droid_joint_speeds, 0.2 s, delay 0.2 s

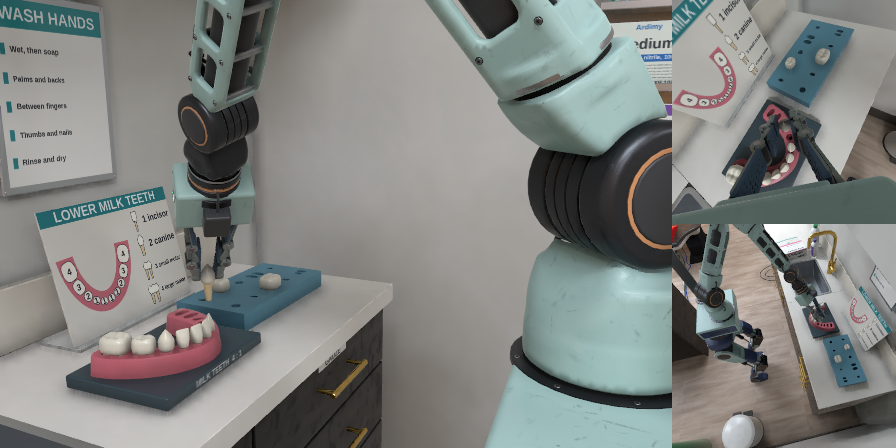R joints -36 35 -53 121 13 6 32, 555 -177 996, 43 -46 -78, -74 -68 -1, 20. Torso joints 388. Base. Camera 47 504 1232, 40 -89 -21, -91 -41 -1

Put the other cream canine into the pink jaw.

[0.19, 0.00, 0.22, 0.06, -0.05, -0.17, -0.05, 0.92, 0.000, 0.000, 0.000, 0.00]
